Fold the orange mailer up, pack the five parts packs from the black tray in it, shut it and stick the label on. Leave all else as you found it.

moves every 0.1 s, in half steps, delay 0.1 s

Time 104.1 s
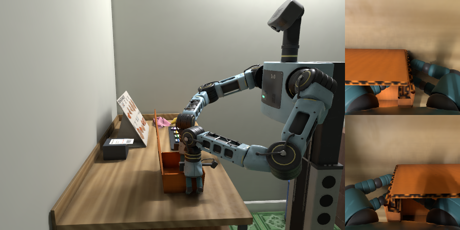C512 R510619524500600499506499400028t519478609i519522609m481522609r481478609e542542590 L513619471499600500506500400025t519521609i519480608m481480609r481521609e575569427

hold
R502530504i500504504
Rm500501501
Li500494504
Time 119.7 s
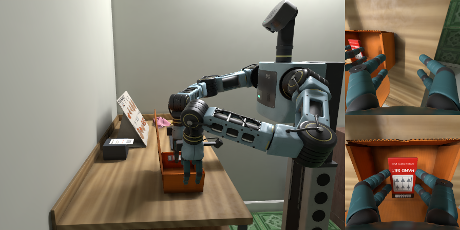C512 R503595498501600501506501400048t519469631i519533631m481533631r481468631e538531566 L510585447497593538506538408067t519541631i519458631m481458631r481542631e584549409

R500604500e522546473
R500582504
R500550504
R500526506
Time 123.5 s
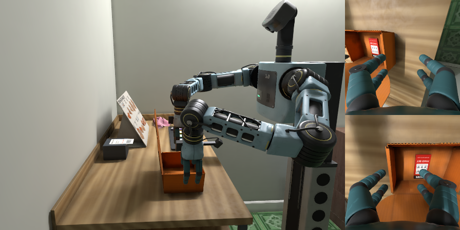C512 R504586520499600500506500400067t519459631i519542631m481541631r481459631e536528587 L509585448497593538506538408067t519541631i519458631m481458631r481542631e584549409

R518504657502502496500e537498638
R516504659e546496631
R516504659e556490627
R516506659
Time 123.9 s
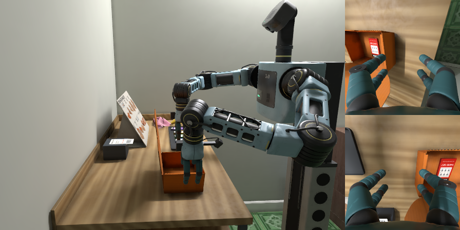C512 R507587543499600500506500400067t519459631i519542631m481541631r481459631e540528610 L509585448497593538506538408067t519541631i519458631m481458631r481542631e584549409

R516506659
R516506659
R516504657
R518504657
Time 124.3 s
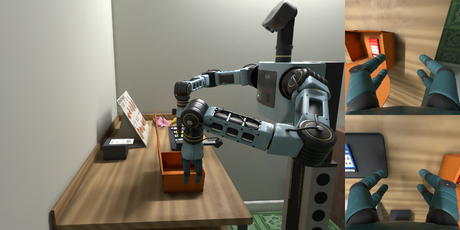C512 R509588567500600500505500400067t519459631i519542631m481541631r481459631e551527628 L509585448497593538506538408067t519541631i519458631m481458631r481542631e584549409

R518504657
R516508657502502500500
R516516655
R513528651
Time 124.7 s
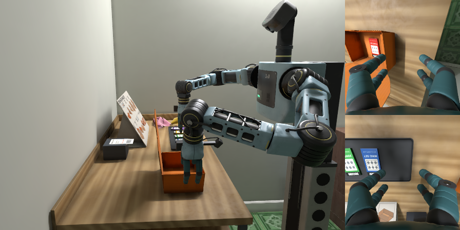C512 R511589591500600499505500400067t519459631i519542631m481541631r481459631e566525641 L509585448497593538506538408067t519541631i519458631m481458631r481542631e584549409

R511554638
R505576618
R503566580
R501542544
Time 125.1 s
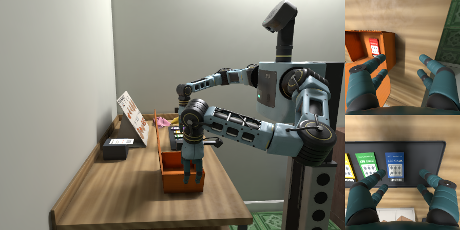C512 R512597612500600500505500400067t519459631i519542631m481541631r481459631e577525647 L510585448497593537506538408067t519541631i519458631m481458631r481542631e584549409

R501516518
hold
R502500500500500500500
hold
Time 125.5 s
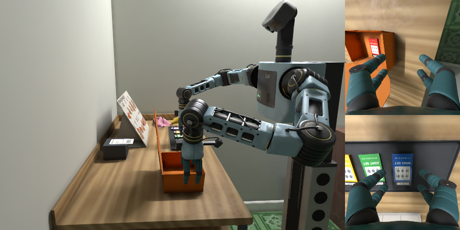C512 R512601616500600500505500400067t519459631i519542631m481541631r481459631e579526648 L509585448497593537506538407067t519541631i519458631m481458631r481542631e584549409

R502500500
R502502500
R504520502e494496498
R504538504e492502497
R504552504
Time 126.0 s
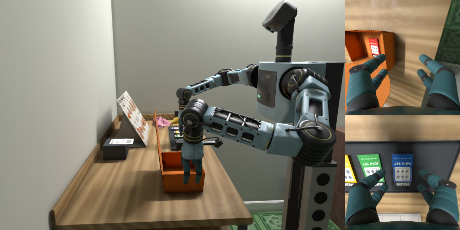C512 R512602616500600500505500400067t519459631i519542631m481541631r481459631e579526648 L509585448497593537506538407067t519541631i519458631m481458631r481542631e584549409

R502556504
R504550502
R502540502
R504524500
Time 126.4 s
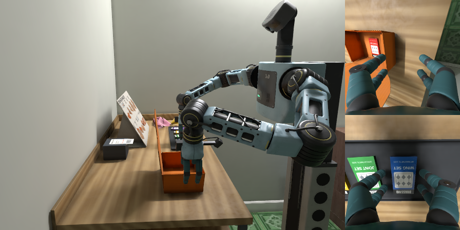C512 R512610616500600500505500400067t519459631i519542631m481541631r481459631e577528647 L509585448497593537506538407067t519541631i519458631m481458631r481542631e584549409

hold
R502504500
hold
hold
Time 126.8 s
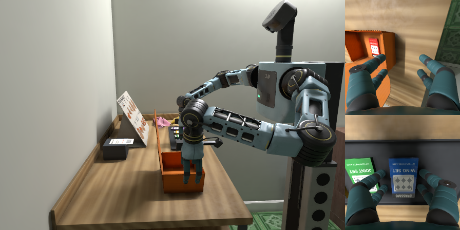C512 R512613616500600500505500400067t519459631i519542631m481541631r481459631e576528646 L509585448497593537506538407067t519541631i519458631m481458631r481542631e584549409

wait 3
R502498498
Rm500499500
hold
hold
Rt500506500i500495500m500495500r500505500
Rm500495500
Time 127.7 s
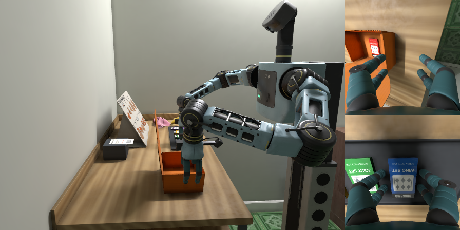C512 R512613616500600500505500400067t519459631i519542631m481541631r481459631e576528646 L509585448497593537506538407067t519541631i519458631m481458631r481542631e584549409

Ri500495500m500495500r500505500
Rt500505500i500495500m500495500r500505500
Rt500505500i500495500m500495500r500505500
Rt500505500i500495500m500495500r500505500
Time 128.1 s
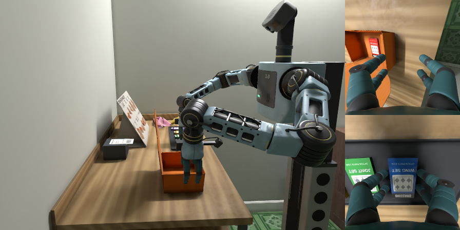C512 R512613616500600500505500400056t519465631i519537631m481536631r481464631e576528646 L509585448497593537506538407067t519541631i519458631m481458631r481542631e584549409

Rt500500501i500499500m500500501r500501500
Rt500504499i500492499m500492499r500507499
Rt500510498i500484497m500484497r500515497
Rt500514497i500478495m500478495r500521495
R502496498i500479496
R502480498i500480496
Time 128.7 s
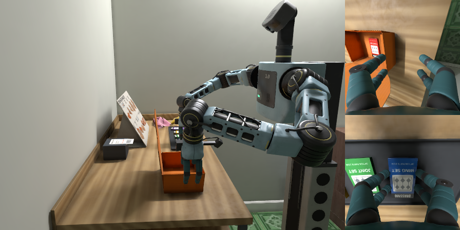C512 R512613616500600500505500400049t519468630i519533631m481533631r481468631e576528646 L509585448497593537506538407067t519541631i519458631m481458631r481542631e584549409

R502458494
R503428488
R503410482
R503424484
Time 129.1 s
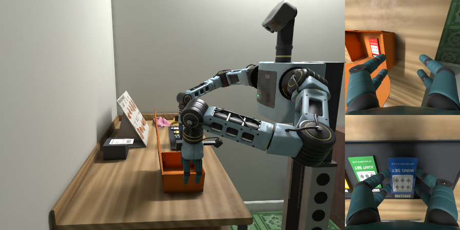C512 R512606615500600500505500400049t519468630i519533631m481533631r481468631e577527647 L509585448497593537506538407067t519541631i519458631m481458631r481542631e584549409

R503452492
hold
hold
hold
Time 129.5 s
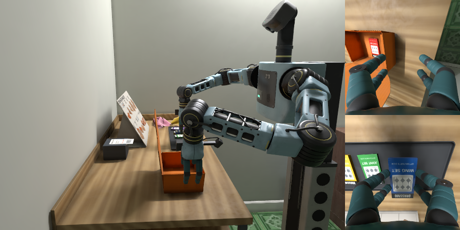C512 R512599613500600500505500400049t519468630i519533631m481533631r481468631e579525648 L509585448497593537506538407067t519541631i519458631m481458631r481542631e584549409

hold
R504476460
R505454420
R503442382
R502446366e434498466
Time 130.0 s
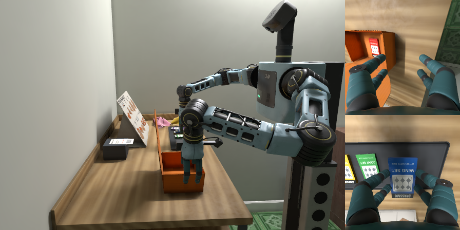C512 R513596609500600500505500400049t519468630i519533631m481533631r481468631e577525647 L510585448497593537506537407067t519541631i519458631m481458631r481542631e584549409

R497462358e419500453
R495474354e410502441
R493486350e405506430
R491492350498498500500
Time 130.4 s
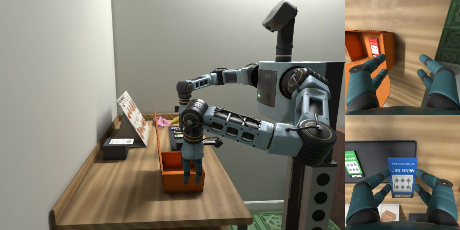C512 R512589588500600501505500400049t519468630i519533631m481533631r481468631e566525641 L509585448497593537506538407067t519541631i519458631m481458631r481542631e584549409

R489494348
R489496350
R489496350
R489496348
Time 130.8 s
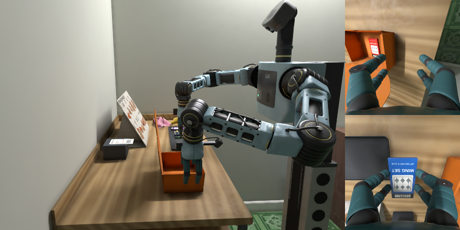C512 R510588565501600500505500400049t519468630i519533631m481533631r481468631e552527628 L509585448497593537506537407067t519541631i519458631m481458631r481542631e584549409

R489496348e434504378
R489496348
R489496350
R487494351498498502500
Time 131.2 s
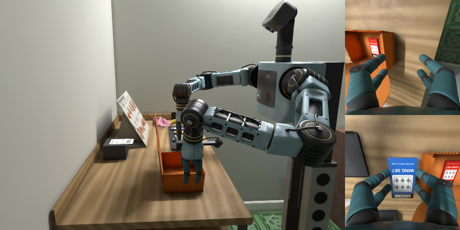C512 R507588542501600500505500400049t519468630i519533631m481533631r481468631e541528610 L509585448497593537506537407067t519541631i519458631m481458631r481542631e584549409

R487494351
R487496351
R489502354
R489512362
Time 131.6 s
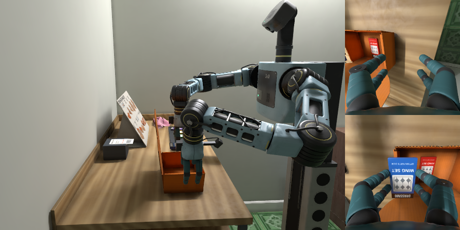C512 R505587518501600501506501400049t519468630i519533631m481533631r481468631e536529588 L509585448497593537506537407067t519541631i519458631m481458631r481542631e584549409

R493542394e521514378
R496574428e524526408
R498602464
R497612488
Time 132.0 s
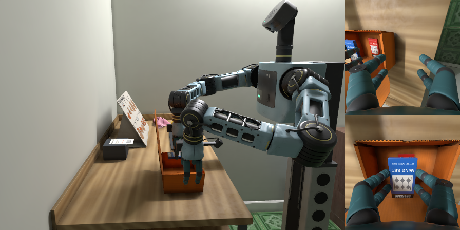C512 R504592499502600501506501400049t519468630i519533631m481533631r481468631e538530567 L510585447497593538506538408067t519541631i519458631m481458631r481542631e584549409

R498598500
R500576504
R500546504
R502524504
